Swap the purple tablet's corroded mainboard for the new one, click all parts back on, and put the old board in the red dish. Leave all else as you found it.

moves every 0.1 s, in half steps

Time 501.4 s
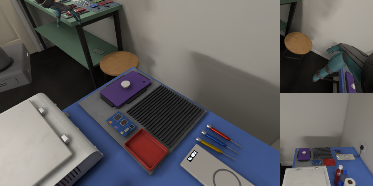C546 R408585456500600500589500546080t513490603i518589604m503590605e330502400

R502500500
B501501498
B503502492
B507504483
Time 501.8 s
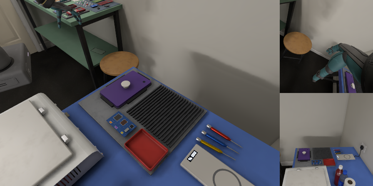C546 R409585455500600500589500545080t513490603i518589604m503590605e330502400

R502500500 B510506474
B513508466
B516509459
B520510452
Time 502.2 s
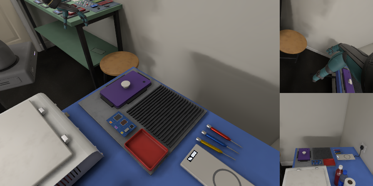C546 R419585451500600500594500535080t513490603i518589604m503590605e334502404

B522512445
B524514439
B527515433
B529515428
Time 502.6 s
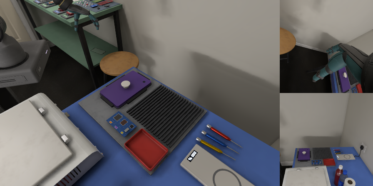C546 R435585441500600500599500516080t513490603i518589604m503590605e343502411

B530516424
B532517422
B533517419
B533517418
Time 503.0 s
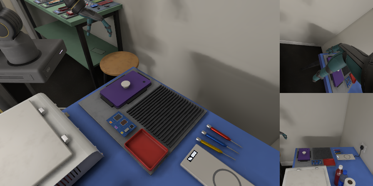C546 R452585425500600500600500492080t513490603i518589604m503590605e355502417

B533517417
B533517418
B533517419
B532517421
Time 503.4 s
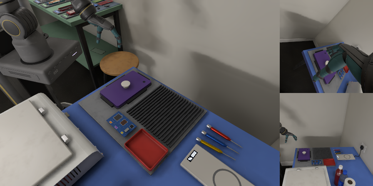C546 R465585404500600500595500468080t513490603i518589604m503590605e369502421

B530516424
B528515429
B527514434
B525514439
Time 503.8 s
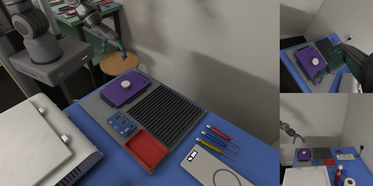C546 R472585384500600500586500449080t513490603i518589604m503590605e382502421

B522512444
B519511451
B516509458
B513508466
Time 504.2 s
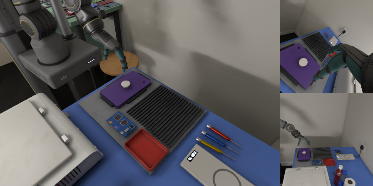C546 R474585370500600500578500437080t513490603i518589604m503590605e391502419

B510506475
B507504483
B504502491
hold
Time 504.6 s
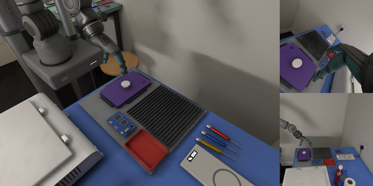C546 R475585366500600500575500434080t513490603i518589604m503590605e394502418

hold
hold
hold
R500502500500500502500
R502508502500502504500
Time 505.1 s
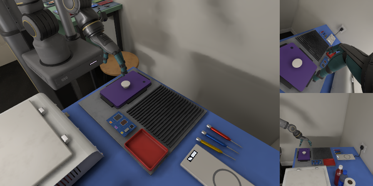C546 R475585366500600500575500434080t513490603i518589604m503590605e394502418

R504514504498502508500
R506520508497504510500
R505524510497506512500e528500504
R507530514497506512500e532500502
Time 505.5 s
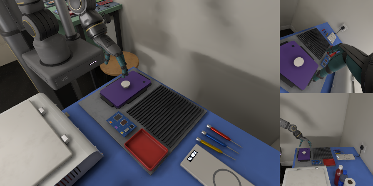C546 R475587367495600499574503432080t513490603i518589604m503590605e397501418

R509534517497508512500e534500498
R513536519497508510500e533502490
R515534521498508508500e531502484
R519530523498506506500e527502479
